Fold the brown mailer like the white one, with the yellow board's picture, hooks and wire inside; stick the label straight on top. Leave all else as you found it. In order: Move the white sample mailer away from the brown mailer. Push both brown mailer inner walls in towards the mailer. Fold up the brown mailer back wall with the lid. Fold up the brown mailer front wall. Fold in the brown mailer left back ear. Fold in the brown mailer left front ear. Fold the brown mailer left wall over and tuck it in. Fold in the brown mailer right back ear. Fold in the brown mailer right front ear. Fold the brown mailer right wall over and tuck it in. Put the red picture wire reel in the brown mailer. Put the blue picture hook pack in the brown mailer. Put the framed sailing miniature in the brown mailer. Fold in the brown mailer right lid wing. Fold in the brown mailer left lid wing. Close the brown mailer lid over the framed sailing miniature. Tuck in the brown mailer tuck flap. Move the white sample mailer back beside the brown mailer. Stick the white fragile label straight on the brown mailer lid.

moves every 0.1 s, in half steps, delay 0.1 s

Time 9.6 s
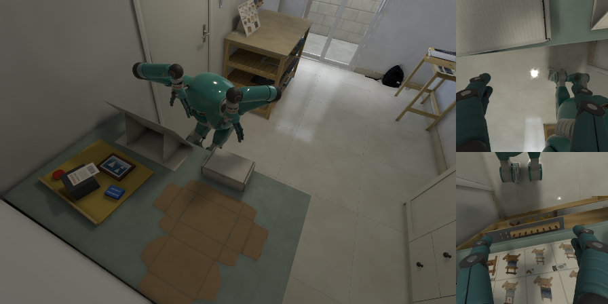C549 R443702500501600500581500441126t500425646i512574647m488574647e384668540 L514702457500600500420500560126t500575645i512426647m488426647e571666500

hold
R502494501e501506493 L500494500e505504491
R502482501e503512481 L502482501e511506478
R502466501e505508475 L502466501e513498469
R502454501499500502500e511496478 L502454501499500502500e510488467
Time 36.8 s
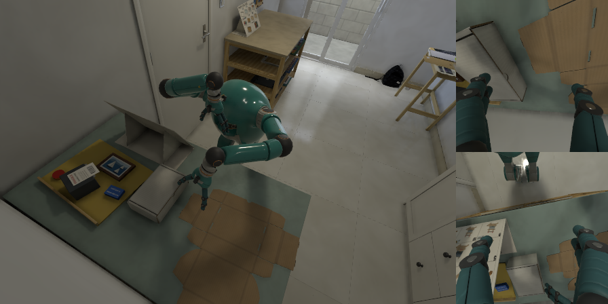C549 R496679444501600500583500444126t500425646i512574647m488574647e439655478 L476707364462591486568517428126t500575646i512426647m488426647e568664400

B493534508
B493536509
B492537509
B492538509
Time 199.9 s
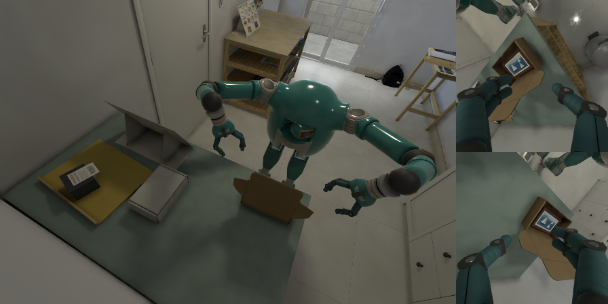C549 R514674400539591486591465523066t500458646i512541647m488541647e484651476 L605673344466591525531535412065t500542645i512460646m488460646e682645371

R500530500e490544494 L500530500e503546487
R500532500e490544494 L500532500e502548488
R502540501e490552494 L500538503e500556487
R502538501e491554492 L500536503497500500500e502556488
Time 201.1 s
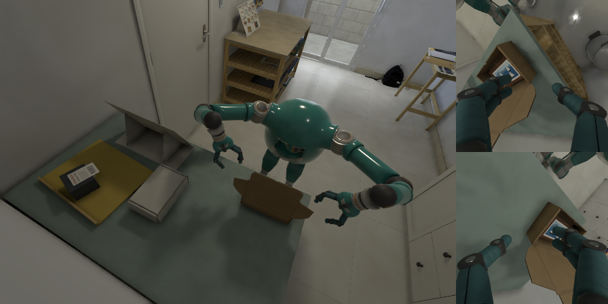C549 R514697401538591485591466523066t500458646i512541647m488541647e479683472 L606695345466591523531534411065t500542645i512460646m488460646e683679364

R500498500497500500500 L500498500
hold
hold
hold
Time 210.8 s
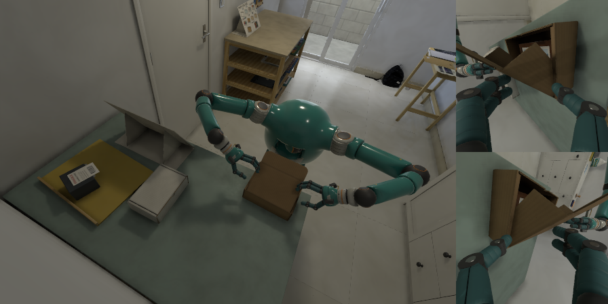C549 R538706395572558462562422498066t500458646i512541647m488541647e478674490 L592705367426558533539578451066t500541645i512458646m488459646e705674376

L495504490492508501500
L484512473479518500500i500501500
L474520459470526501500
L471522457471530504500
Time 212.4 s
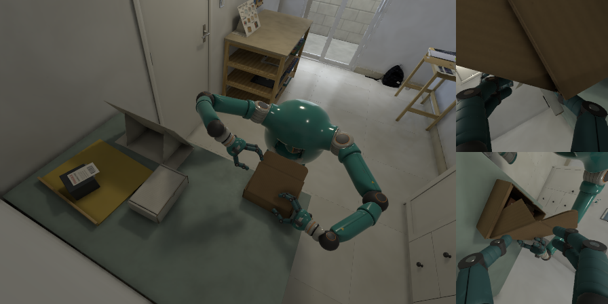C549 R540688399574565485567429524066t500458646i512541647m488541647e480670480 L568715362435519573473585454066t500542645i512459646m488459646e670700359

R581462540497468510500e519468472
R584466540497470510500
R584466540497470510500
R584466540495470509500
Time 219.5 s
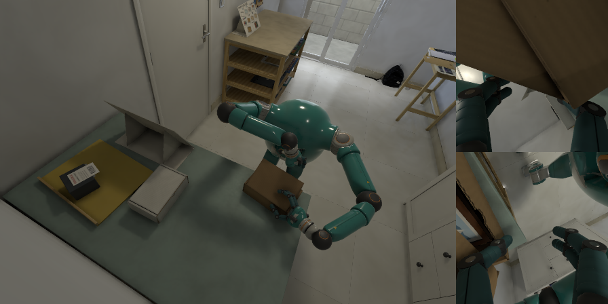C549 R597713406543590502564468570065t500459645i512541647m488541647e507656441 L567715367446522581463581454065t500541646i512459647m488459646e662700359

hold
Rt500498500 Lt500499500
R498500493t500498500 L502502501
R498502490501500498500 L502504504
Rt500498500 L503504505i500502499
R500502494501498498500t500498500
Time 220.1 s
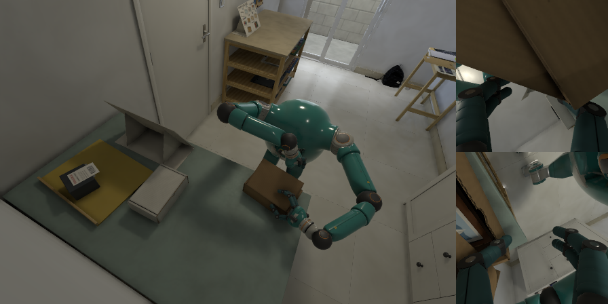C549 R597714405543590502565467569065t500458645i512541647m488541647e507656441 L567715367446522581464581454066t500542646i512460647m488459646e663700359

L502504504
Rt500498500
hold
R500504500503498497500 L502506504495502503500
R503508503504496495500 L503506505488504505500
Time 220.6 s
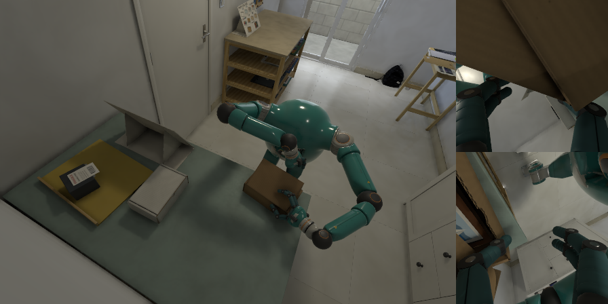C549 R597714405544590503564467569066t500458646i512541647m488541647e507657441 L567715367446522581463580453066t500542645i512459646m488459646e663700359

R503512505505496494500 L505508507485504508500t500499500i500501501
R505512507505496494500 L505508507484504510500
R503510505507496495500 L505510507482504508500
R505508504505498497500 L505510510482504508500
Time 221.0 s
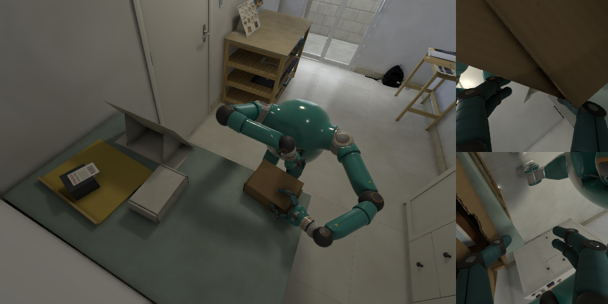C549 R598716407547588507561462569066t500458646i512541647m488541647e506659440 L568716368446527580458573446066t500541646i512459647m488459646e664700359

R503508503505498497500 L505510510481504510500t500501500
R500508503505496497500 L506512508481504510500
R499504502 L505512507486504507500
hold
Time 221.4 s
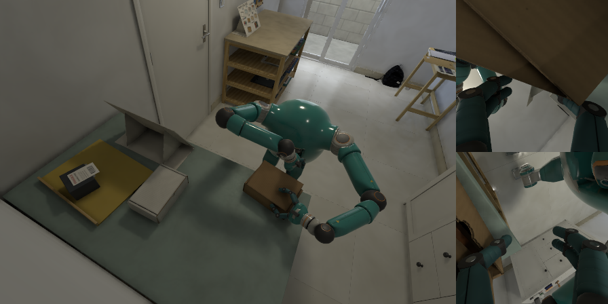C549 R599719408549586512559457569066t500458646i512541647m488541647e506662439 L568716369445532577452564440065t500542646i512461647m488459646e666699359

Rt500498499 L502510504496502502500i500499500
hold
R498494496
R500474516 L505510504493502502500
R502448541t500501500i500497500m500497500 L505512507488502505500i500498501
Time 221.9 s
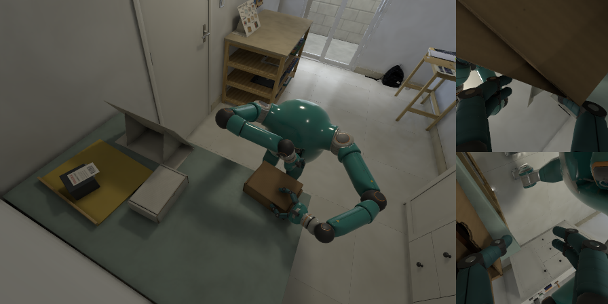C549 R599718409549586512559457569065t500459645i512541647m488541647e506662439 L568717369445533577451563439066t500542646i512460646m488459646e667699359

R479440543495500503500t500511500i500489500m500489500 L505512507485502508500
R447450531488498508500i500488500m500488500 L505508504485502508500
R422462515485498511500t500512500i500488500m500488500 L502508501488500508500i500503500
R415470507485498511500t500502500i500498500m500498500 L502508501488500508500
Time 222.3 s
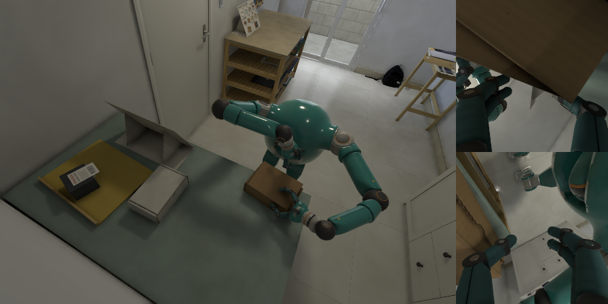C549 R592707416546589506560464572047t500468645i512532647m488531647e501656447 L569718370444537575448555434068t500542646i512456647m488459646e669698359

R415478495484498513500t500511497i500492498m500492498 L503508503489502507500i500504500
R414486487484498513500t500505500i500495500m500496500 L502508501489502507500
R421502469485498511500t500509498i500492498m500492498e476504540 L502508501489500507500i500504499
R431518452487498510500t500498502i500500501m500500501 L502508501489500507500
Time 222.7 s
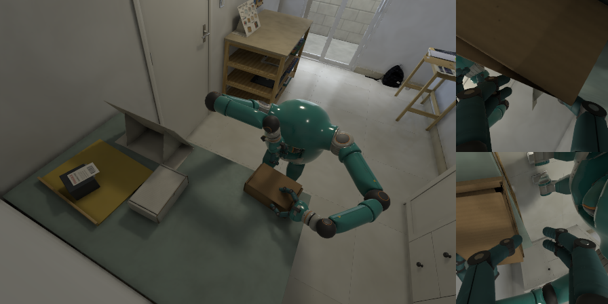C549 R573703414538592496562478576031t500476644i512524646m488525646e492656461 L569719370443539572445547431067t500542646i512457647m488459646e670698359

R436526443488498511500t500504500i500496500m500496500 L502510501490500505500i500505499
R437526441489500509500t500497501i500501501m500501501 L501516498495500503500
R458518459492500506500 L501514498i500505500
R483508483
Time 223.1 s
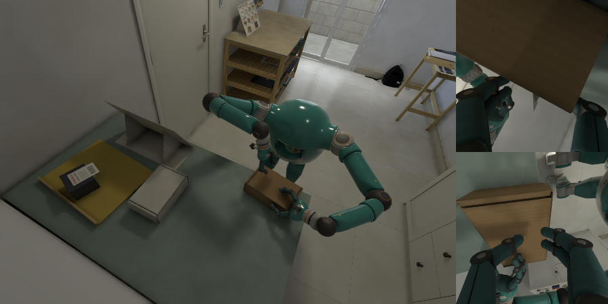C549 R559708403532594489562488578028t500477645i512522646m488522646e489659463 L569720370442540571444543429067t500542646i512458646m488459646e672698359

hold
Ri500501500 Li500506500
hold
L500506497
hold
Li500506500
R502510504 Li500507500
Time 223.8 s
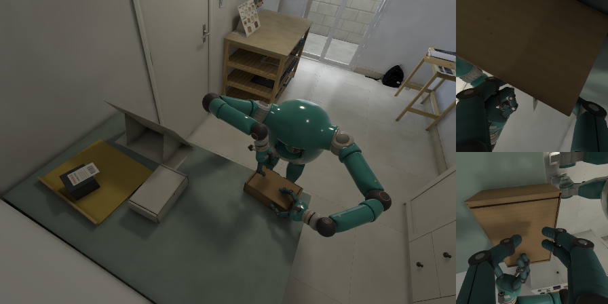C549 R558709402531594488562489578031t500475645i512524646m488523646e489660463 L569720370442540571443543429067t500542646i512458646m488459646e672699359

R504534511499498502500
R504548514
R503536508
R502522501 Li500507500
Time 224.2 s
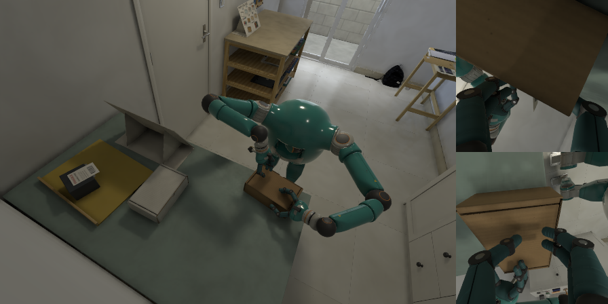C549 R559715404531594487561490578031t500475645i512524646m488523646e488662464 L569721370442540571443543429067t500542646i512458647m488459646e672699359

R501516498 Li500508500
R500514497500498500500 L501504496497498500500
R498514490503492500500t500499501 L503504490497492500500
R496514480503488500500t500498502 L507506482499488502500
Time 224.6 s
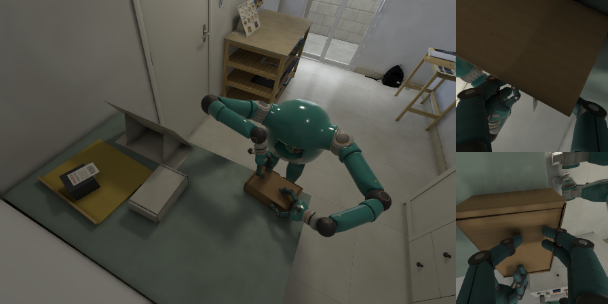C549 R559717404531594486561492579030t500477644i512524646m488523646e487663464 L570721370442540570444542429067t500542646i512459647m488459646e672699360

R495512475503488500500t500496503 L508506478499488502500
R495512472503488500500t500493503 L507506477500488500500
R492512472500488500500t500491503i500497500 L507506477498488499500
R491512471500488500500t500488504 L508506478498488499500i500508499
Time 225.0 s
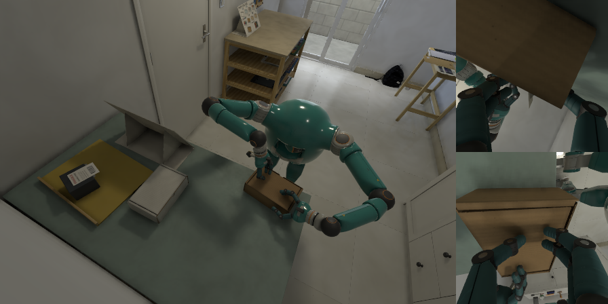C549 R558717400532594490554490583025t500482643i512526647m488523646e489664460 L571720367436540565450542425067t500542646i512459647m488459646e677698360

R491512471502486501500t500487504i500495500 L508506478497486500500
R492512475502488501500t500486504 L507506480499488502500
R495514485t500485504
R497514492t500484504i500497500e503498497 L499506492
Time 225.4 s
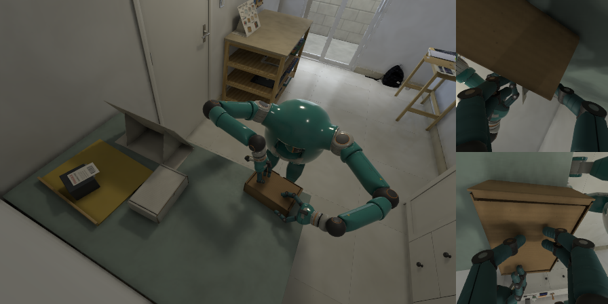C549 R557717395532594493546491588026t500481644i512524647m488523646e490666456 L573720364430540559457542420067t500542646i512458647m488459646e681698361

Rt500483504
Rt500482504
Rt500483504i500500499 Li500507499
R497500497i500502500 L498490490
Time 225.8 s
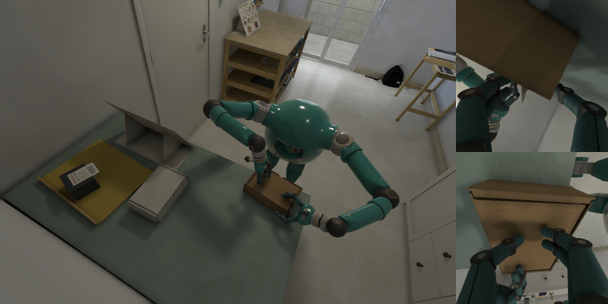C549 R557717395532594492546491588027t500478645i512522647m488523646e490665456 L573720363430540559457542420066t500542646i512460647m488459646e681698361

R497466497t500482503 L497446479498498499500
R493432505t500486502 L496412471498488493500i500502500
R487418531500500503500t500504499 L496414471497464476500i500495501
R478424550499500507500t500512498 L495432469496442465500i500494501
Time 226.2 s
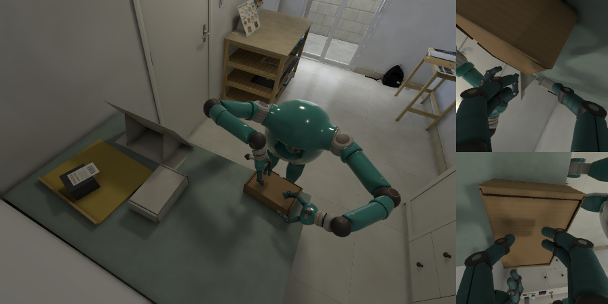C549 R556710395532595493546491588045t500461648i512523647m488523646e491662457 L572711359429542556461543419063t500542646i512466646m488459646e680692361

R471436562499500510500t500512498 L493440465495434459500e516402521
R468442565499500510500t500508498 L491450461497434458500i500497500
R467444566501500508500 L489460457497434458500
R468442565501498508500 L488476453497434458500
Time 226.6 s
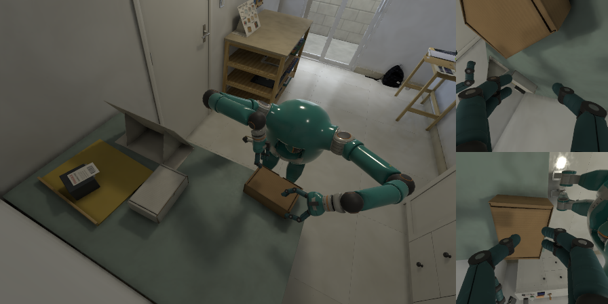C549 R550695407526596492547495588033t500473646i512524647m488523646e489657468 L570698351427565521512543411066t500542646i512460647m488459646e682673365

R468442565499498510500 L486492446495432459500
R468444565499500510500e497480556 L486506443495432459500
R467444566501500511500 L485514440497432458500
R473452556501500508500 L484516439497432458500
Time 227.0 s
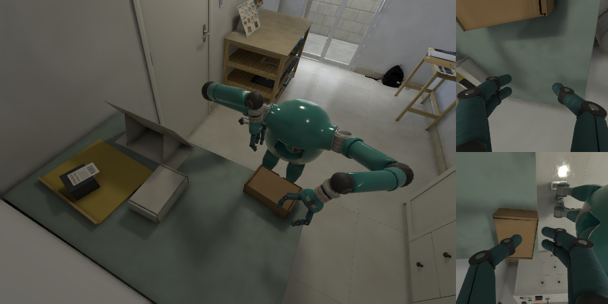C549 R543683421519598491547499588031t500475645i512524647m488523646e487653479 L568696339448585487564528429066t500542646i512459647m488459646e670660367

R485474530 L482518438497434458500
R496494507502500501500 L484518447497444463500
L492512472497468479500
hold
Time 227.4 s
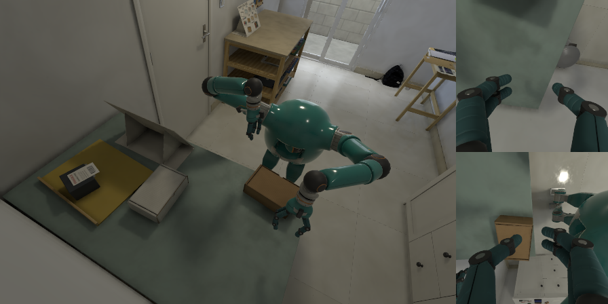C549 R539676429515598492547500588031t500475645i512524647m488523646e487652485 L565699325489594468595501469066t500542646i512459647m488459646e641654371

hold
hold
hold
hold
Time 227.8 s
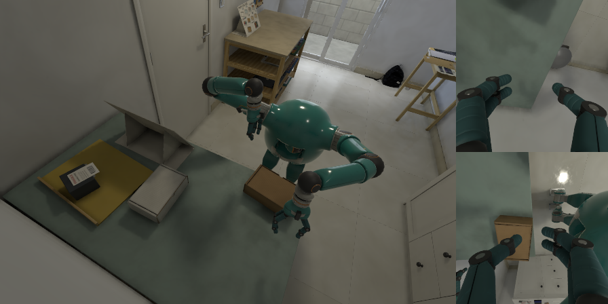C549 R540676429515599492547500588031t500475645i512524647m488523646e487651484 L566699325490594467596500470066t500542646i512459647m488459646e641654371

R498500499 L499502502
hold
L497502500
hold
hold
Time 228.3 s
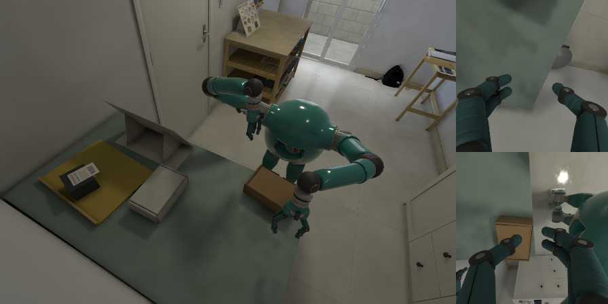C549 R539676429515599492547500588031t500475645i512524647m488523646e487652484 L565700325490594467595500470066t500542646i512459647m488459646e641654371

hold
Lt500507501i500493501m500493501
Lt500526499i500474499m500475499
Lt500545490i500457492m500454491
Lt500548482i500453485m500452485
Lt500534482i500462482m500467485
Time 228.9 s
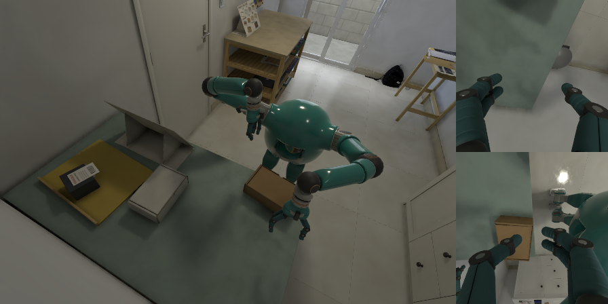C549 R539676429515599492547500588031t500475645i512524647m488523646e487652484 L565700325490594467595500470114t500567645i512436646m488435646e641654371

Lt500518488m500480488
hold
hold
Lt500502497
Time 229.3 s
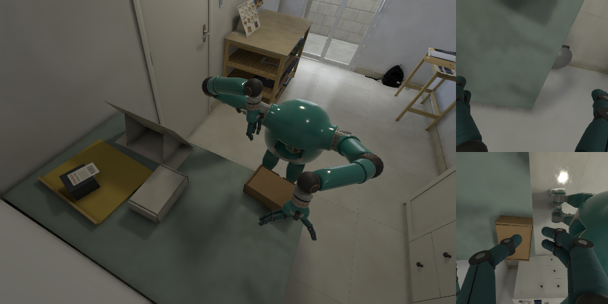C549 R539676429515599492547500588031t500475645i512524647m488523646e487652484 L565700325490594467595500470126t500600628i512399629m488399630e641654371

B500499500
B501496499
R500500500 L500500500 B501493499
B501490498
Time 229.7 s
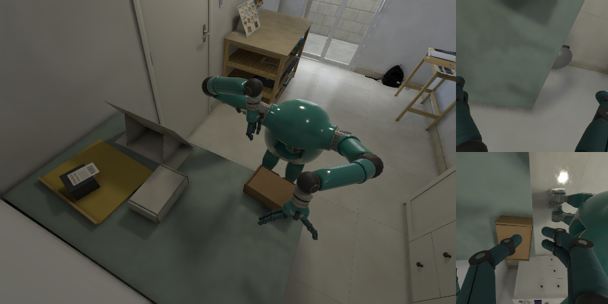C549 R539676429515599492547500588031t500475645i512524647m488523646e487652485 L565700325490594467595500470126t500602626i512398629m488397629e640654371

B502487498
B503484497
B503481496
B503478496
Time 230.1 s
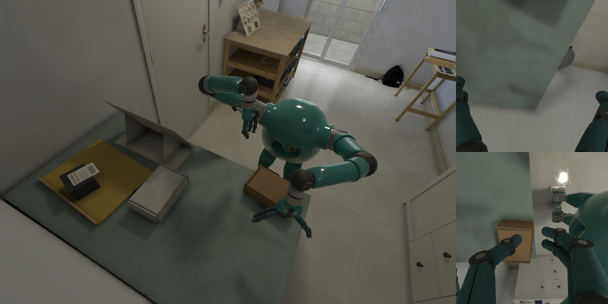C549 R534676431515599492547500588031t500475645i512524647m488523646e482651487 L559700327490594467595500469126t500602626i512398629m488397629e634654373

B503476496
B504473495
B504471494
B504469494
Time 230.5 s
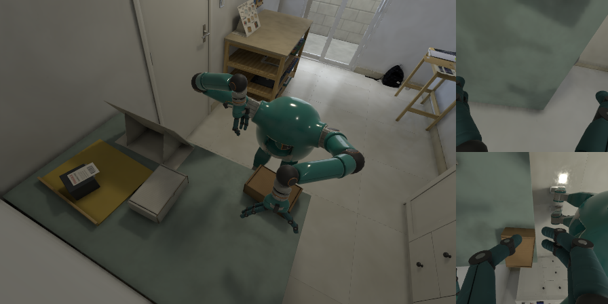C549 R523676436515599492548500587031t500475645i512524647m488523646e472651493 L547700332489594467595500468126t500602626i512398629m488397629e623654376

B505467494
B505465494
B505464493
B505463493
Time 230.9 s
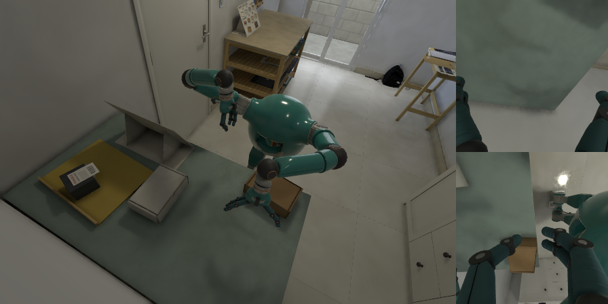C549 R509676442515599491550500587031t500475645i512524647m488523646e458651500 L531700338489594467594500466126t500602626i512398629m488397629e608654381

B505462493
B505461493
B506460492
B506460492
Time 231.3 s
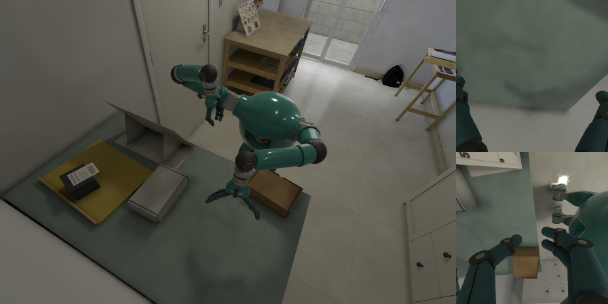C549 R492676451515599491552500585031t500475645i512524647m488523646e443651509 L512700345488594468593500464126t500602626i512398629m488397629e590654387

B506460492
B506461493
B505461493
B505461493
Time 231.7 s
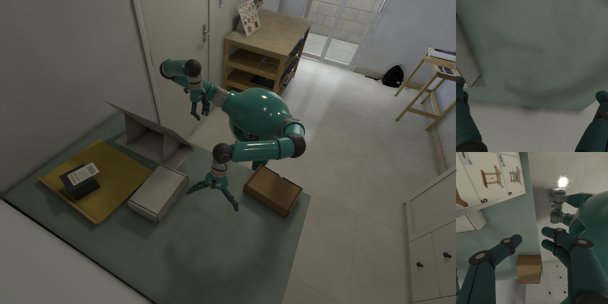C549 R475676459515599491554500584031t500475645i512524647m488523646e427652519 L492700354487594468593500462126t500602626i512398629m488397629e571654393

B505462493
B505464493
B505466493
B505467494
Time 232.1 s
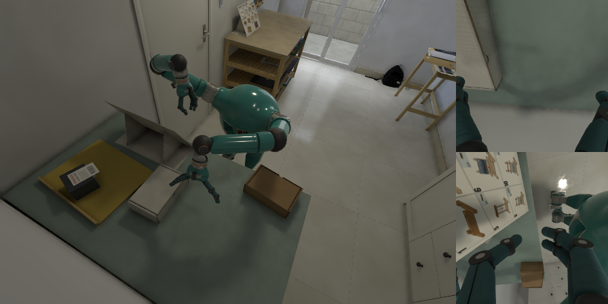C549 R459676468514598490556500583031t500475645i512524647m488523646e413652529 L474700362487594468592500460126t500602626i512398629m488397629e554654400

B505469494
B504471495
B504473495
B503475495
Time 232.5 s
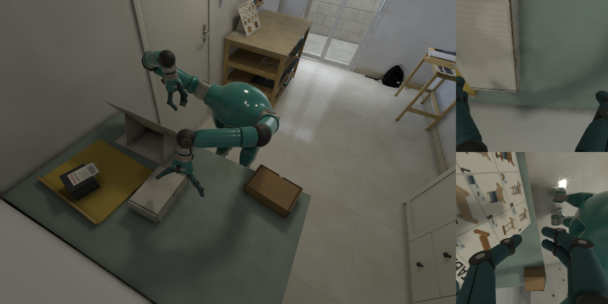C549 R445676476514598490557500582031t500475645i512524647m488523646e400652537 L458700370486594469591500459126t500602626i512398629m488397629e539654406

B503478496
B503481497
B503484497
B502487497
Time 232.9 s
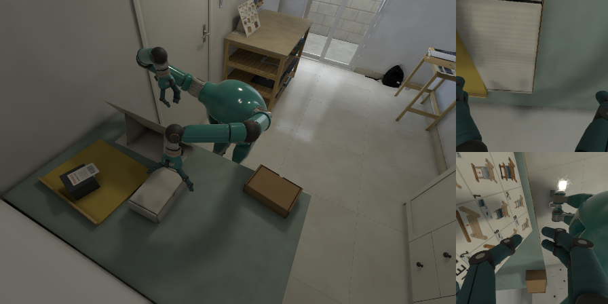C549 R435676482514598490558500581031t500475645i512524647m488523646e390652544 L447700375486594469591500458126t500602626i512398629m488397629e527654411

B501489498
B501492499
hold
hold
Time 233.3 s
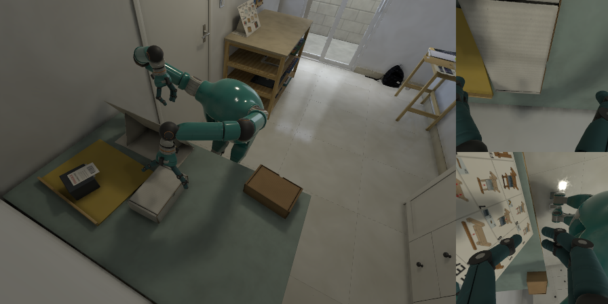C549 R431676484514598490559500581031t500475645i512524647m488523646e388652546 L443700378486594469590500457126t500602626i512398629m488397629e524654413

hold
hold
hold
hold
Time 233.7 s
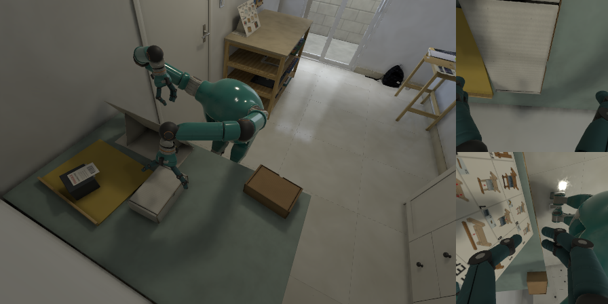C549 R432676484514599490559500581031t500475645i512524647m488523646e388652546 L443700377485594469590500457126t500602626i512398629m488397629e524654413

hold
L485520508
L469538518
L461548522500502500500
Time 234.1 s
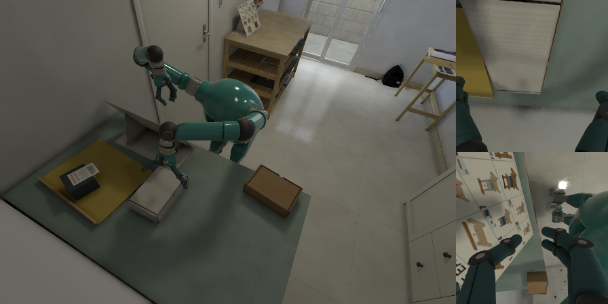C549 R432676484514599490559500581031t500475645i512524647m488523646e388651546 L441701378485594469590500457126t500602626i512398629m488397629e523655413

L465550520
L477556512
L489558507
L497550500
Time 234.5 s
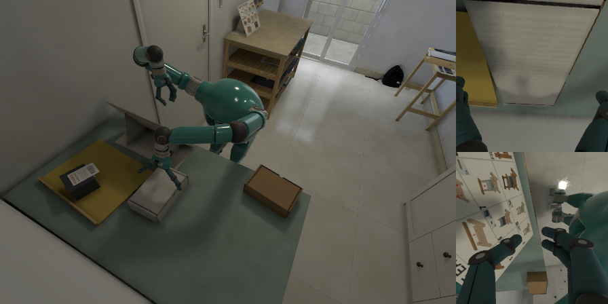C549 R431676484514599490559500581031t500475645i512524647m488523646e387652546 L434712382485594469590500456126t500602626i512398629m488397629e517660413

L500536500
L500530500
L500528500
L500520500
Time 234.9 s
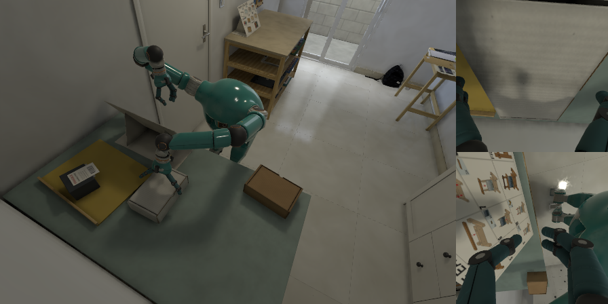C549 R431676484514599490559500581031t500475645i512524647m488523646e388651546 L434721382485594469590500456126t500602626i512398629m488397629e517663411

hold
hold
Lt500496504i500505503m500505503
Lt500495505i500506504m500506504
